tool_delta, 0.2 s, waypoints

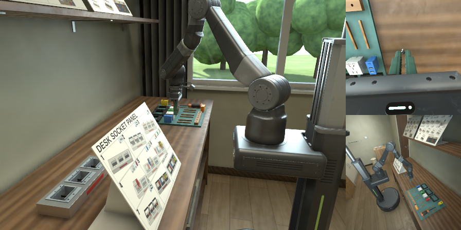R 16 431 1328, 0 100 1, -19 1 -98, 8. Base. Camera 541, 0 32 95, 100 0 0

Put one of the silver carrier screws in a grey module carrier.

R424599492500499503498 B500500500
